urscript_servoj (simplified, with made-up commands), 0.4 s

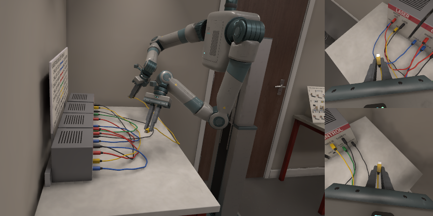R joints 59 61 -100 128 28 -89 126, 467 -400 154, 34 -37 -87, -74 -68 0, 15. L joints 0 -8 -22 122 -39 -110 54, 466 181 153, 31 40 -86, 78 -62 -1, 15. Torso joints 917. Base. Camera 720 1260 598, -26 -92 -29, -96 24 11
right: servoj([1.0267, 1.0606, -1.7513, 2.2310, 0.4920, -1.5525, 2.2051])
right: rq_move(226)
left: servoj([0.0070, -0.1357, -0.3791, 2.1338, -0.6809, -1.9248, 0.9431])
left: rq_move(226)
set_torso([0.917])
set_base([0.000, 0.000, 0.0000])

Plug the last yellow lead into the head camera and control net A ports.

right: servoj([1.0786, 1.0560, -1.7660, 2.1876, 0.4763, -1.4340, 2.0180])
right: rq_move(255)
left: servoj([0.1824, -0.1403, -0.5769, 1.9247, -0.5481, -1.9117, 0.9989])
left: rq_move(254)
set_base([0.000, 0.000, -0.0002])
